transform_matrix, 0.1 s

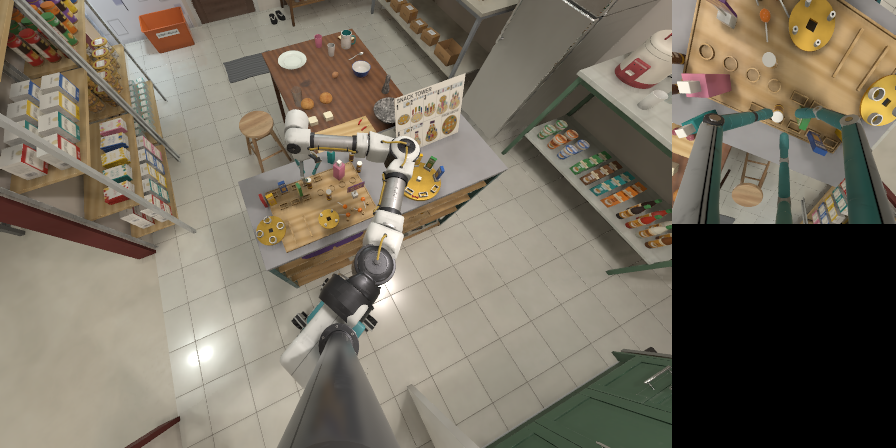R 510 -421 167, -1 0 -100, 49 87 -1, 39, tips 0 -26 200, 22 13 199, -23 13 200. Base. Head -50 68. Camera 24 -55 1043, 24 -28 -93, -76 -65 0
matrix: -0.871 0.491 -0.012 0.510 0.491 0.871 -0.004 -0.421 0.009 -0.010 -1.000 0.167; gripper: 0.039; thumb: 0.000 -0.026 0.200; index: 0.022 0.013 0.199; middle: -0.023 0.013 0.200
base: 0.000 0.000 0.000
head: -0.865 1.186

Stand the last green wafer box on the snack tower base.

matrix: -0.940 0.341 -0.007 0.541 0.341 0.940 0.001 -0.375 0.006 -0.002 -1.000 0.145
head: -0.864 1.186
